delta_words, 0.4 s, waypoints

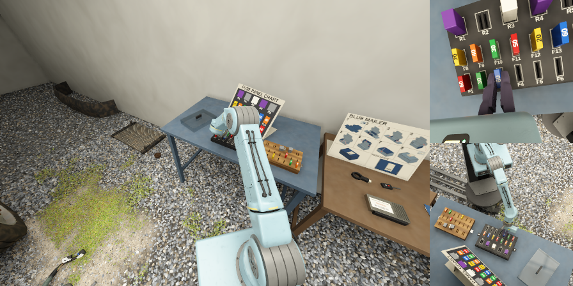R 71 649 763, 28 82 49, 86 0 -50, 7. Base. Head -12 43. Camera 713, 0 68 73, 100 0 0

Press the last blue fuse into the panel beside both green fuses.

R down 24 close 7 B500500500 E501500
